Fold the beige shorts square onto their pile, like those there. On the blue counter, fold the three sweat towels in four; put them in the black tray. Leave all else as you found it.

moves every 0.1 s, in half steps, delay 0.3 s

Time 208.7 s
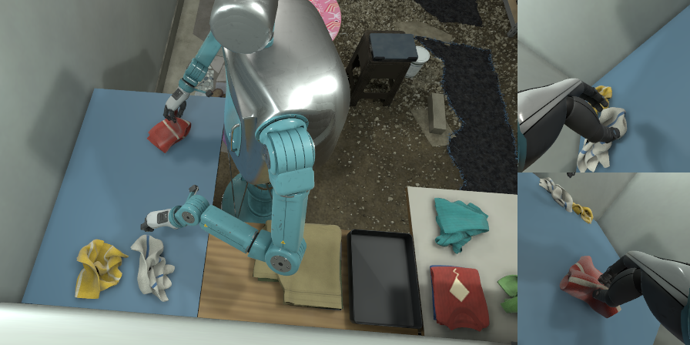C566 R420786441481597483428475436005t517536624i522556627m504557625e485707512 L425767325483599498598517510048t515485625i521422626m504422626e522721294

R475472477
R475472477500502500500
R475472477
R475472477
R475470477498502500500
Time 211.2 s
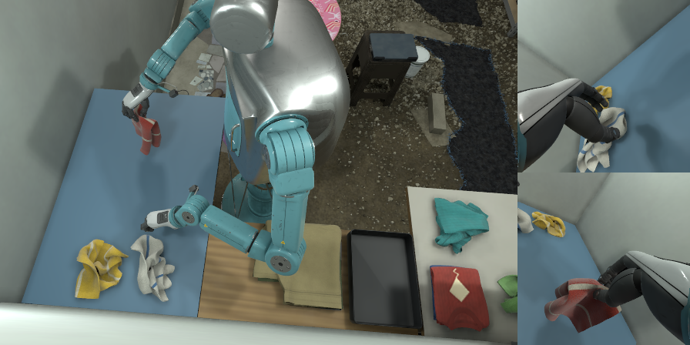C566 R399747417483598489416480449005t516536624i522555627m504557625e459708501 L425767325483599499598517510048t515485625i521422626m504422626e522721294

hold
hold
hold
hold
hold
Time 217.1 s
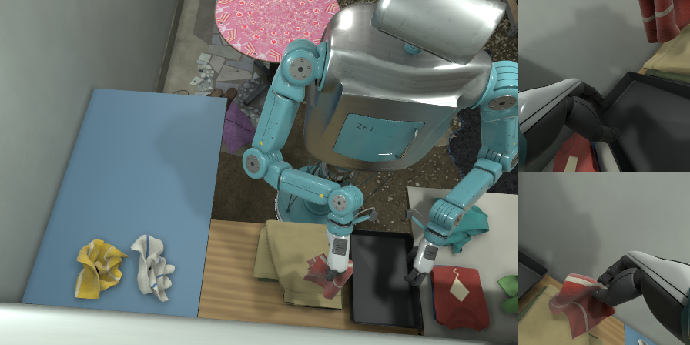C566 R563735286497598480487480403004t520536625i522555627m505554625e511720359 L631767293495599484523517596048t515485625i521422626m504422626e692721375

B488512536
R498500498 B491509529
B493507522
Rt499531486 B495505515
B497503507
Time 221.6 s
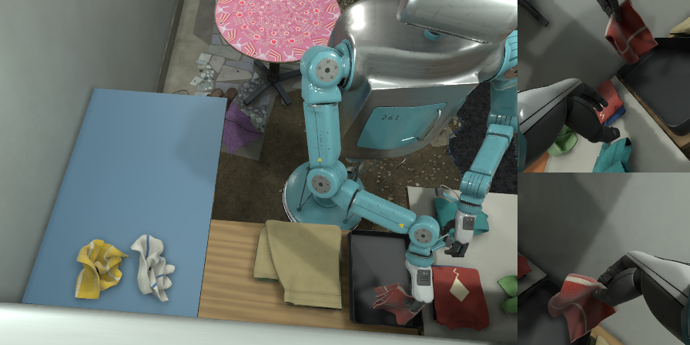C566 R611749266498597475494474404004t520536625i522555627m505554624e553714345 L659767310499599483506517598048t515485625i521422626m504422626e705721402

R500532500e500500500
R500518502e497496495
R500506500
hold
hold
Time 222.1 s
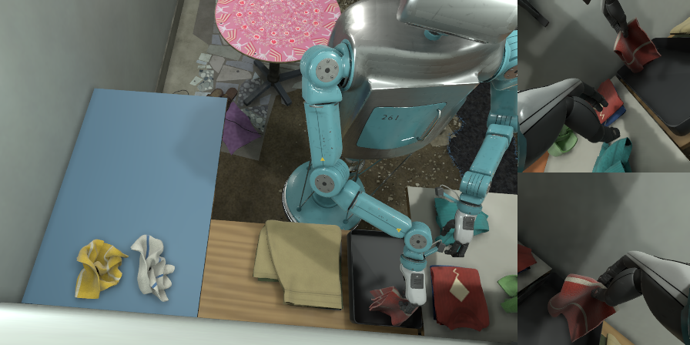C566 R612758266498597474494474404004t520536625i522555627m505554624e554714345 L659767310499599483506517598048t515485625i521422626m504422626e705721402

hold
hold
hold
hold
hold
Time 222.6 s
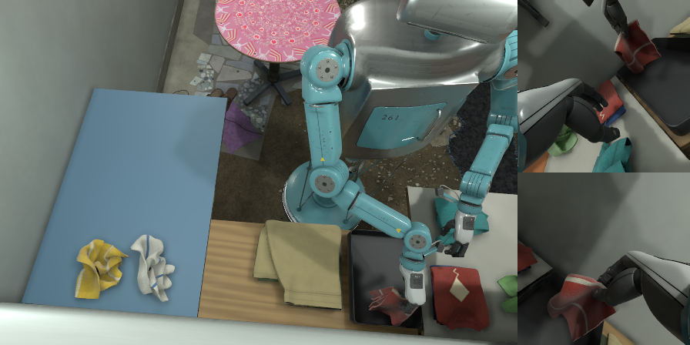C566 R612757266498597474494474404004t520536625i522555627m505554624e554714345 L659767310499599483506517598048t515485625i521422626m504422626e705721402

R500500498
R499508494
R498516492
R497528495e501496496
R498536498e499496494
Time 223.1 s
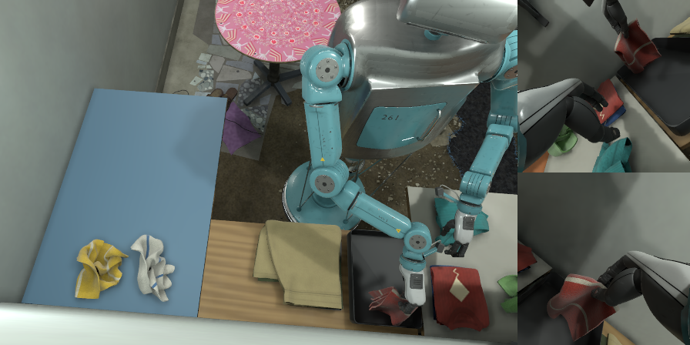C566 R611759265498597474494474404004t520536625i522555627m505554624e554714345 L659767310499599483506517598048t515485625i521422626m504422626e705721402

R498538511e497504503
R500534527e495514513
R502530536e492518518
R502528536
R502528536
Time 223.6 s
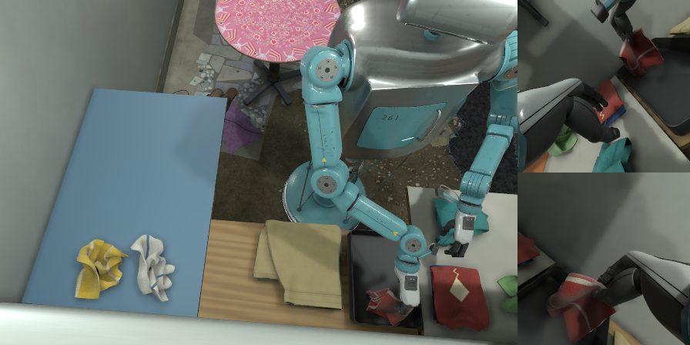C566 R611767268498597474494474404004t520536625i522555627m505554624e554714346 L659767310499599483506517598048t515485625i521422626m504422626e705721402

R504526536
R504526538
R502524538
R502524538
R502526536
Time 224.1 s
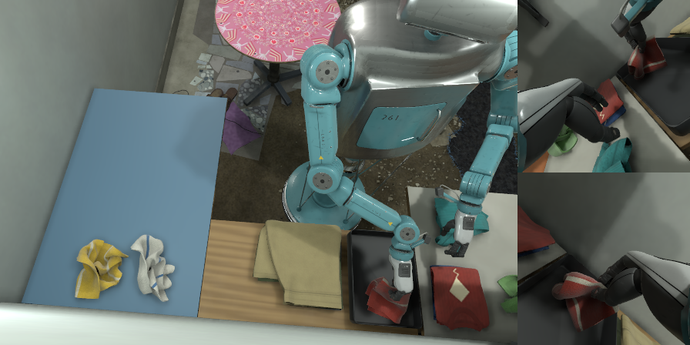C566 R612774276498597474494474404004t520536625i522555627m505554624e553719351 L659767310499599483506517598048t515485625i521422626m504422626e705721402

R504526536
R502526536
R502526536
R502528536502500500500
R504528536
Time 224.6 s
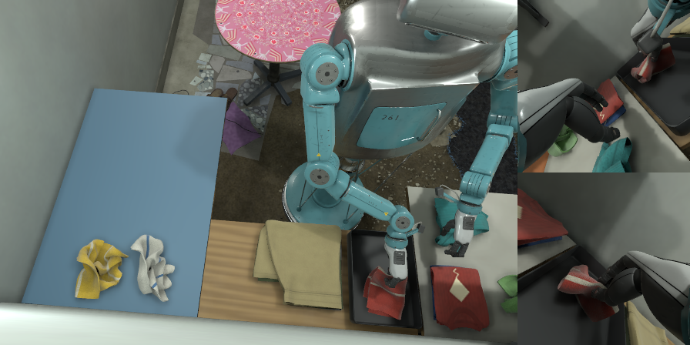C566 R612780286498597474494474404004t520536625i522555627m505554624e552723357 L659767310499599483506517598048t515485625i521422626m504422626e705721402

R503528534
R501528535e499506515
R501528535e499506513
R501528535502500500500
R503528534
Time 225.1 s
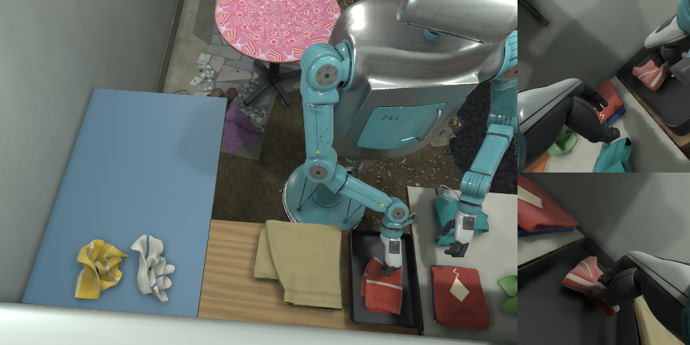C566 R613787296499597475494475403004t520536625i522555627m505554624e551726362 L659767310499599483506517598048t515485625i521422626m504422626e705721402

R504522528
R502518520
R500510510
hold
hold
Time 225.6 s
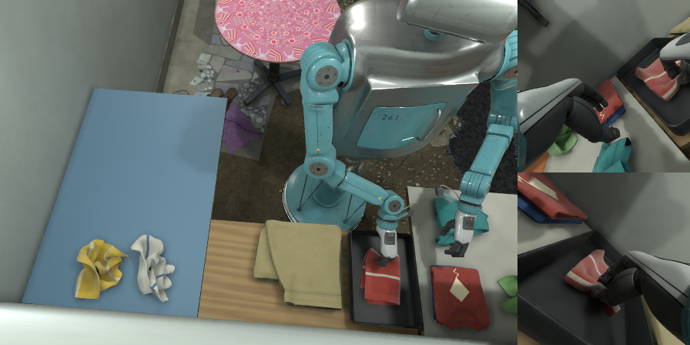C566 R613794303499597475494475403004t520536625i522555627m505554624e552728366 L659767311499599483506517598048t515485625i521422626m504422626e705721402

hold
R500500500t499528488i497478490m500494497
R500496502t497512495i499495497m500504499
R500496502t496491499i499513499m500513500
R500496502t495481500i499520499m500517501
R500494502t495479500i499518499m500517501
R500494502t498486500i500514499m499512501
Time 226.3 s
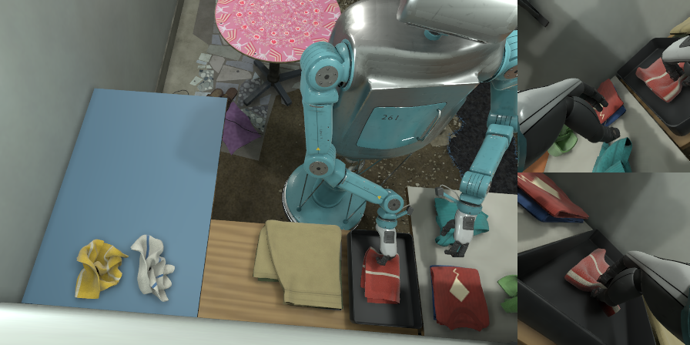C566 R613794304499597476494476403009t519535624i522559627m505559624e552728367 L659767310499599483506517598048t515485625i521422626m504422626e705721402

R500494500t499495500i500505499
R498494500t501500500i500501500m500502500
Rt500501500
hold
hold
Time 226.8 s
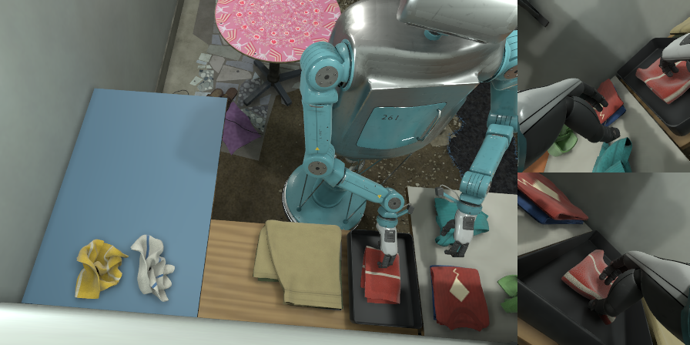C566 R613792304499597476494476403046t515516624i521577625m504577625e551728367 L659767310499599483506517598048t515485625i521422626m504422626e705721402

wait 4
R502492510
R504482518
R502468520
R499454516
R499446513
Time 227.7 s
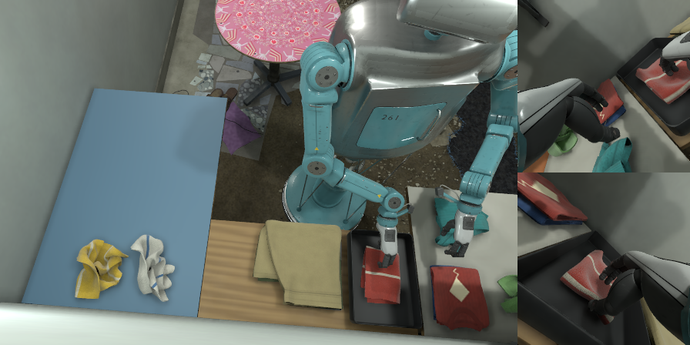C566 R614791306499597476494476403045t515517624i521577626m504577625e550728368 L659767310499599483506517598048t515485625i521422626m504422626e705721402

R495444507e482498494
R493444504e483496489
R492444502502500502500e485496489
R489444498504500501500
R487444497506500499500
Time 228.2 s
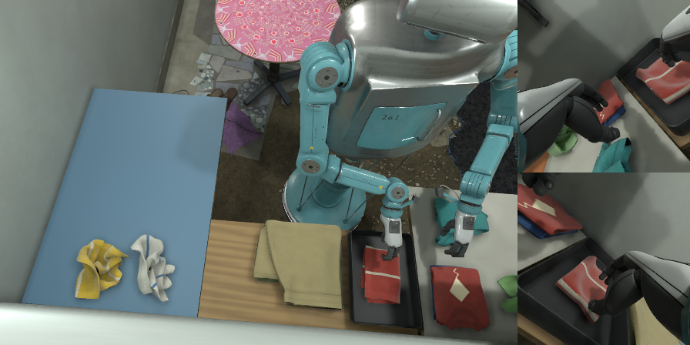C566 R613777309499597476494476403045t515517624i521577626m504577625e545729368 L659767310499599483506517598048t515485625i521422626m504422626e705721402

R483446496506500499500
R481448496504500501500
R480448494504500501500
R480448494504500501500
R482456494e490492482
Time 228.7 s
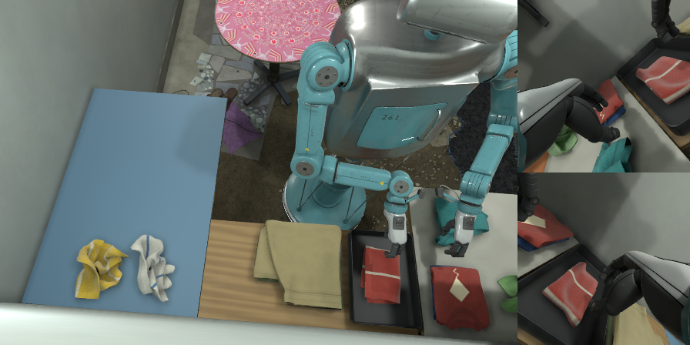C566 R610763309499598480494480402045t515517624i521577626m504577625e541728365 L659767310499599483506517598048t515485625i521422626m504422626e705721402

R489470496502500500500
R493486497
R498494498
hold
hold
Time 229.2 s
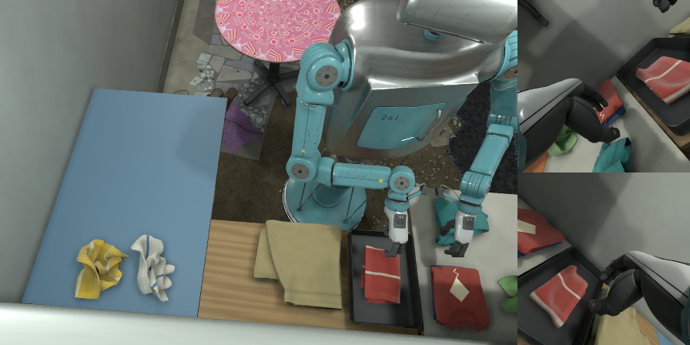C566 R605753308499598482494482402045t515517624i521577626m504577625e539726362 L659767310499599483506517598048t515485625i521422626m504422626e705721402

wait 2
L497500503500502500500 B502499503
L495500505 B505498506
L491500506500504500500 B507497509
L489500504500506500500 B508496512
L488500509500506500500 B510495515
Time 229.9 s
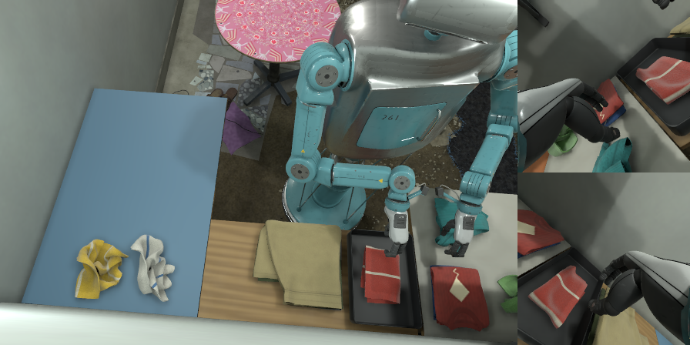C566 R606752307499598482495482402045t515517624i521577626m504577625e539726360 L659767311499599483506517598048t515485625i521422626m504422626e704721402

R500500502 L486500511500506500500 B511494517
L484502512500508500500 B512494518
L484500510500508500500 B513494519
L484500512500508500500 B514494520
L482500512500508500500 B514493520
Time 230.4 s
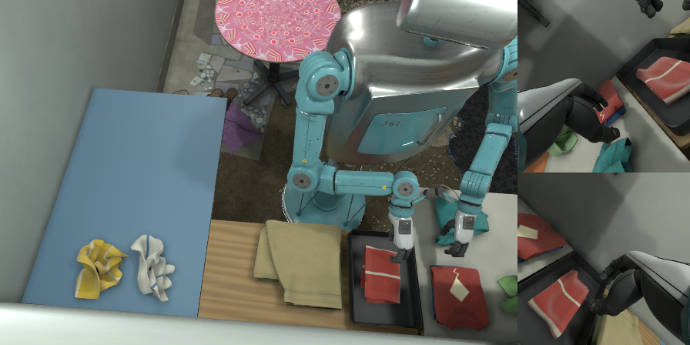C566 R609752302500598482500482402045t515517624i521577626m504577625e540726351 L659767311499599483505517598048t515485625i521422626m504422626e703721403

L482500512500508500500 B513493519
L484500512500508500500 B512494518
L486500511500508500500 B512495516
L488500509500506500500 B510496515
L489500506500506500500 B508496512
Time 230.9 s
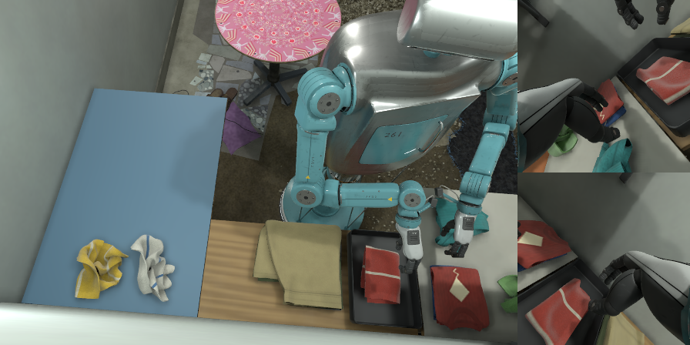C566 R614752295501598482507482402045t515517624i521577626m504577625e541726339 L659767310499598483505517598048t515485625i521422626m504422626e701721404

L491500508 B506497509
L495500505 B505498506
B502499504
hold
L500500502500502500500
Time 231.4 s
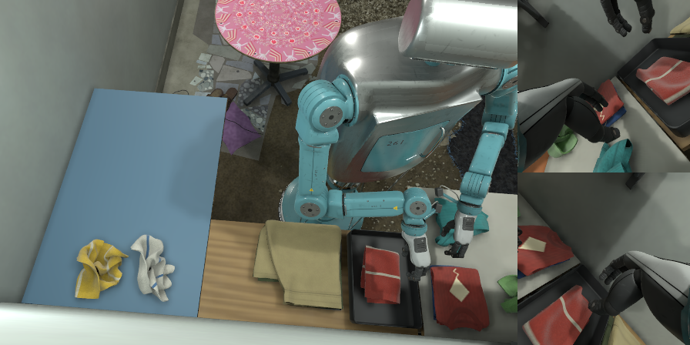C566 R618752291502598482512482402045t515517624i521577626m504577625e543726332 L659767310499598483506517598048t515485625i521422626m504422626e700720405

hold
hold
R500502498t500499500i500501500m500501500
R496508493502502500500t500496500i500504500m500504500
R491516488504504499500
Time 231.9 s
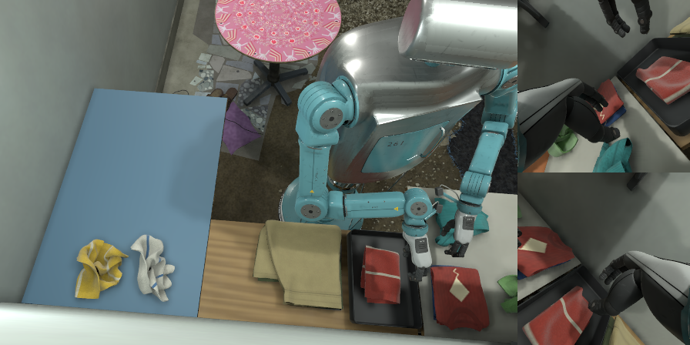C566 R619752291502598482512482402045t515517624i521577626m504577625e543726332 L659767310499598483506517598048t515485625i521422626m504422626e700720405

R485528479506504501500
R482536471506506501500t500499500
R481540467508508500500
R481540467508508500500
R481540467508508500500
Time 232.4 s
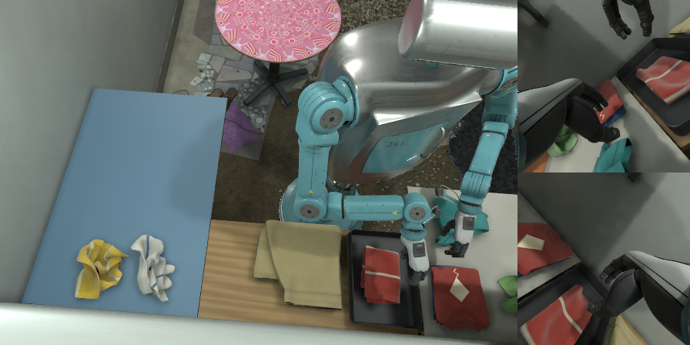C566 R616757287502599486510486402052t515513624i521580626m504580625e541726332 L659767310499598483506517598048t515485625i521422626m504422626e700720405

R481540467508508500500
R481540469510508500500
R481540469510508500500
R482542471512510499500
R484544473513512501500e510494488
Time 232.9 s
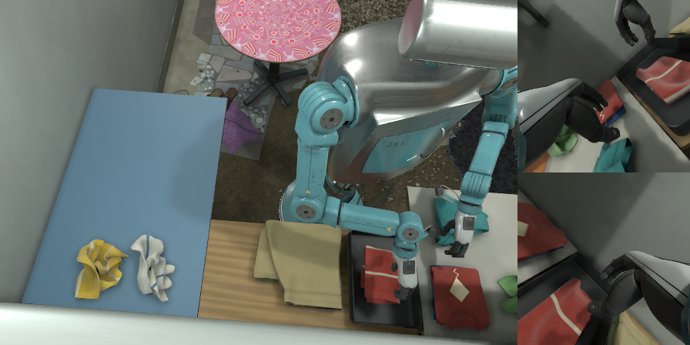C566 R611768279501600493503493400052t515513624i521580626m504581625e541726331 L659767310499598483506517598048t515485625i521422626m504422626e700720405

R487548478510508500500e510494490
R490550482506504501500e509496494
R490550484504502499500
R493550485504500499500
R494552489504500499500
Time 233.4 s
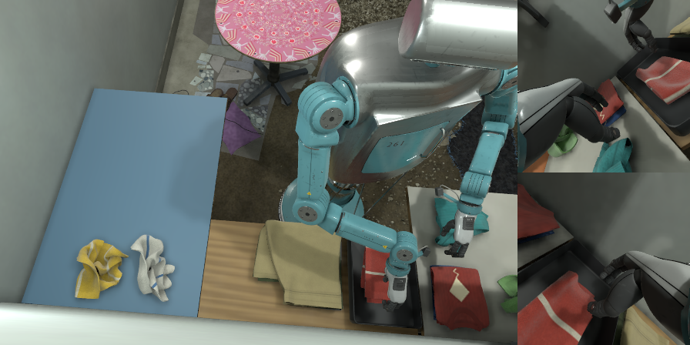C566 R607780273500600504495504400052t515513624i521580626m504581625e543725329 L659767310499598483506517598048t515485625i521422626m504422626e700720405

R497552495
R500542498
R500530498500500500500
R500516498
hold
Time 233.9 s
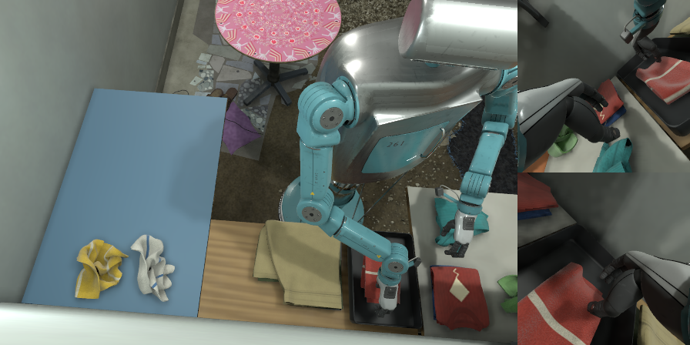C566 R606793270500600507494507400052t515513624i521580626m504581625e546725329 L659767310499598483506517598048t515485625i521422626m504422626e700720405

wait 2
R498504502
Rt501501501
R500504500
R500504500
R500504500
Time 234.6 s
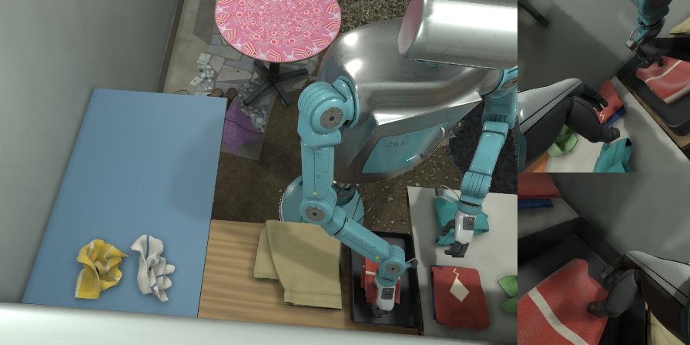C566 R605796270501600507494507400052t515513624i521580626m504581625e547725329 L659767310499598483506517598048t515485625i521422626m504422626e700720405

Rt500501500
R500506500
hold
hold
hold
hold
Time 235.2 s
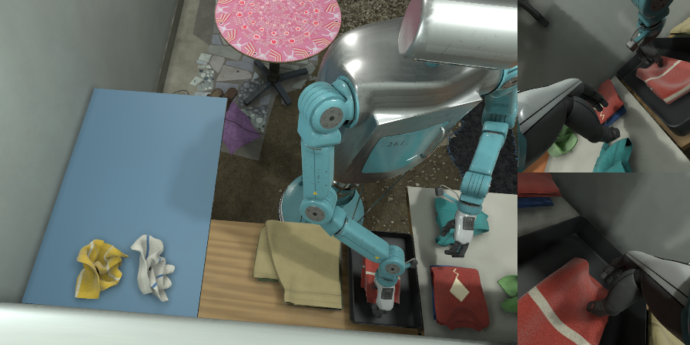C566 R606796270501600507494507400052t515513625i521580626m504581625e548725329 L659767310499598483506517598048t515485625i521422626m504422626e700720405

Rt500505500i500495500m500495500
hold
Ri500495500m500495500
Rt500505500i500495500m500495500
R498504500i500495500m500495500
Ri500494500m500495500
Rt501505500i500494500m500495500
Rt501506500i500494500m500495500
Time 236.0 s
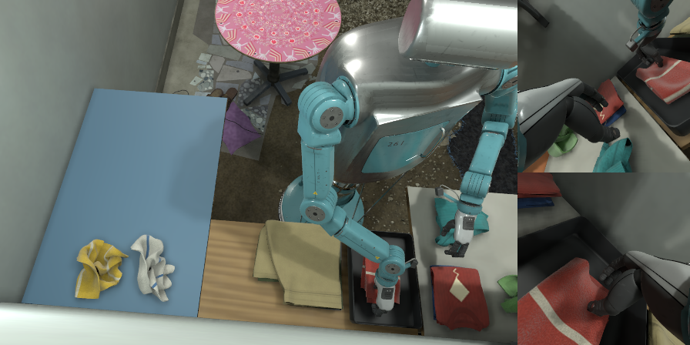C566 R606796270501600507494507400044t515514625i521574626m504574625e547725329 L659767310499598483506517598048t515485625i521422626m504422626e700720405

Rt500507500i500494500m500495500
Rt500508499i500494500m500495500
Rt500508499i500494500m500495500
Rt500508499i500494500m500495500
Rt501507500i500494500m500495500
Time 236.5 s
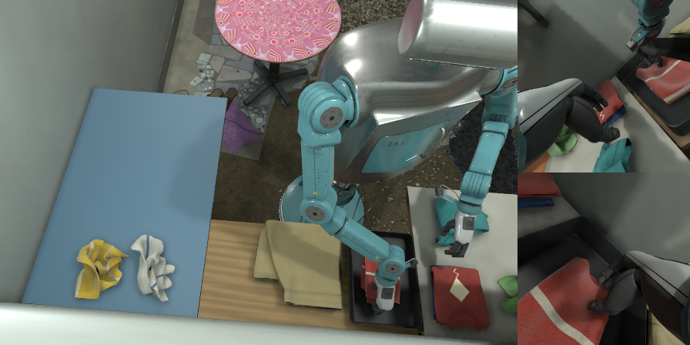C566 R606796270501600507494507400034t515517625i521565626m504566625e547725329 L659767310499598483506517598048t515485625i521422626m504422626e700720405

Ri500494500m500495500
Rt501507500i500494500m500495500
Rt500502500i500493500m500495500
Ri500493499m500495500
Ri500493498m500494499
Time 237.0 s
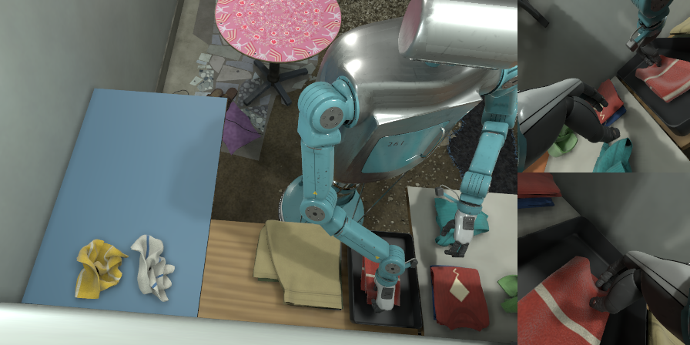C566 R606796270501600507494507400020t515522625i521556626m504559626e547725329 L659767310499598483506517598048t515485625i521422626m504422626e700720405

Rm500494499
R498506500m500495500
Rm500496500
Rt501512498i499498499m500499499
Rt502524494i498491496m500496497
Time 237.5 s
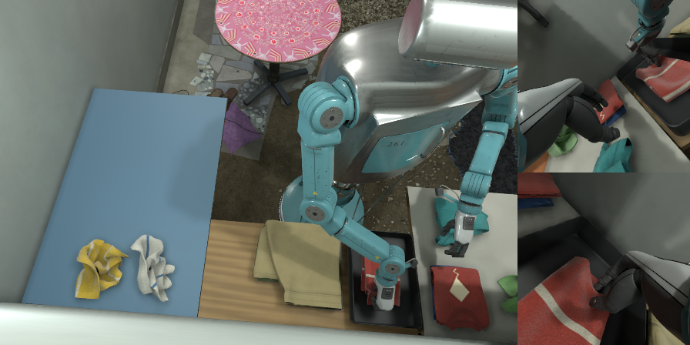C566 R606796270501600507494507400012t515522625i521548625m504550625e547725329 L659767310499598483506517598048t515485625i521422626m504422626e700720405

Rt503534489i498484492m500493495
Rt503531489i498483492m500492496
Rm501493496
Rt503530488i498483491m502493497
Rt503532488i497483491m502492497
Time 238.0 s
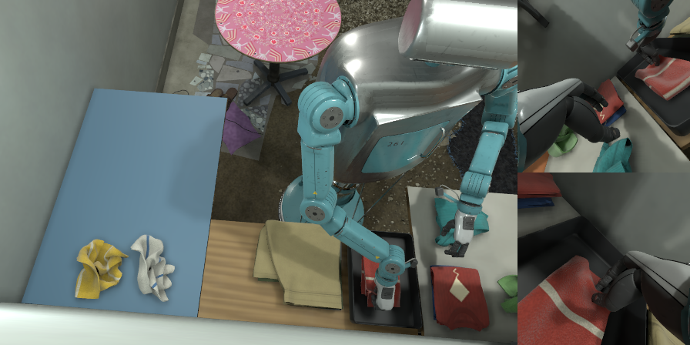C566 R606796270501600507494507400001t515530624i520546624m504547623e547725329 L659767310499598483506517598048t515485625i521422626m504422626e700720405

R500506500m500491496
hold
Rt503533487
Rm499491495
hold
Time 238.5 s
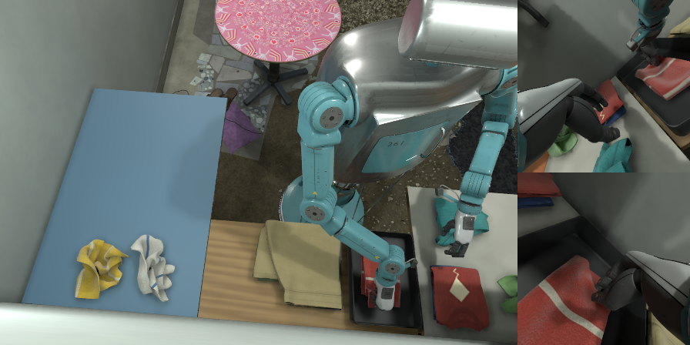C566 R605796270501600507494507400000t516530624i521545624m506546624e547725329 L659767310499598483506517598048t515485625i521422626m504422626e700720405

hold
hold
R500504500
hold
hold
